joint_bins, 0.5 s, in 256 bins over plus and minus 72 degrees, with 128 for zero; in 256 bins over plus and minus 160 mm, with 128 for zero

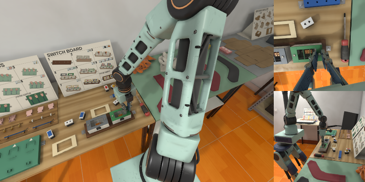R joints 38 28 45 133 -40 32 -154, 376 11 73, 0 0 -100, 21 -98 1, 15. Torso joints 334. Base. Camera -8 106 687, 60 -25 -76, -38 -93 0

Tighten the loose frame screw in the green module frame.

134 132 136 127 122 132 114 29 128 128 128 128
